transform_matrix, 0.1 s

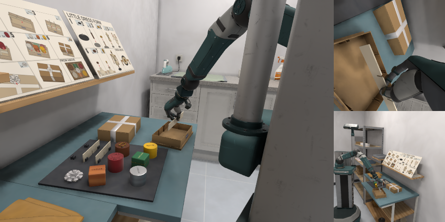R 340 617 102, 53 0 -85, -32 93 -20, 0, tips 18 39 124, 23 52 122, 3 48 119. Base. Camera -460 66 439, 76 58 -30, 62 -78 6
matrix: -0.785 -0.315 0.533 0.340 -0.372 0.928 0.001 0.617 -0.495 -0.197 -0.846 0.102; gripper: 0.000; thumb: 0.018 0.039 0.124; index: 0.023 0.052 0.122; middle: 0.003 0.048 0.119
base: 0.000 0.000 0.000

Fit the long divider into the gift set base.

matrix: -0.787 -0.335 0.517 0.333 -0.407 0.913 -0.026 0.616 -0.464 -0.231 -0.855 0.099; thumb: 0.018 0.057 0.118; index: 0.021 0.043 0.118; middle: 0.005 0.042 0.114
